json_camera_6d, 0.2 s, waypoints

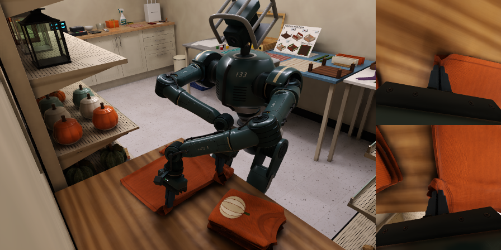R 128 181 1068, -4 91 41, -71 -31 63, 2. L -69 287 955, -13 94 32, -70 -31 65, 2. Base. Camera 1551, -6 -87 -49
{"right": {"position": [0.128, 0.181, 1.068], "rotation": [-0.704, 0.265, -0.659, -0.709, -0.309, 0.634], "gripper": 0.002}, "left": {"position": [-0.069, 0.287, 0.955], "rotation": [-0.706, 0.136, -0.695, -0.696, -0.315, 0.645], "gripper": 0.002}, "base": [0.000, 0.000, 0.000]}

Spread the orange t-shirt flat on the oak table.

{"right": {"position": [0.101, 0.149, 1.078], "rotation": [-0.694, 0.262, -0.671, -0.719, -0.301, 0.626], "gripper": 0.000}, "left": {"position": [-0.082, 0.271, 0.960], "rotation": [-0.713, 0.137, -0.687, -0.696, -0.253, 0.672], "gripper": 0.000}, "base": [0.000, 0.000, 0.000]}
